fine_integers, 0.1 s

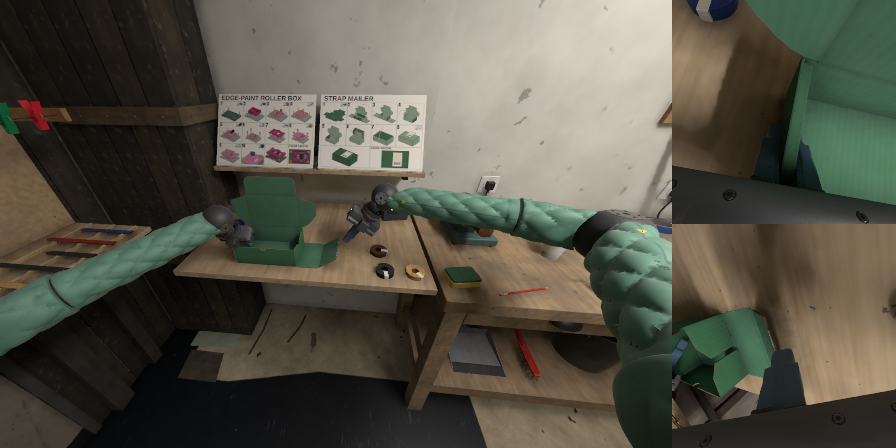R 811 -147 70, 14 54 -83, -23 -79 -56, 0. L 892 229 28, 55 -13 -83, -23 -97 0, 9. Base. Head -8 31. Camera 153 -13 542, 84 -12 -52, -14 -99 0
81057,-14743,6989,-25225,3538,-894,0,89170,22942,2835,29217,-3434,8969,906,0,0,0,-1407,5395

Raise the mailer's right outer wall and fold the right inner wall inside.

81110,-15323,6610,-25109,2906,-928,0,89191,22861,2626,29167,-3395,9131,647,-5,1,0,-1383,5403
